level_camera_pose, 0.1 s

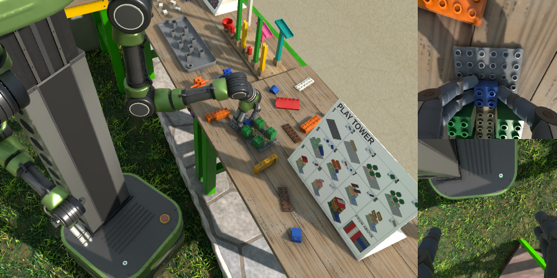R -486 1298 606, 0 100 0, 80 0 -60, 126, tips 0 -75 146, 12 74 147, -12 74 147. L 148 1156 997, -3 100 -3, 81 5 58, 25, tips 0 20 143, 12 -21 146, -12 -22 146. Base. Camera 1942, 0 79 62, 100 0 0
R379824401500600500580500440126t500500500i500500500m500500500 L537789499497600497581505558025t500500500i500500500m500500500 B500500500

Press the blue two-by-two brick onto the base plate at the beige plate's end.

L537788499497600497581505558027t500502500i500498500m500498500
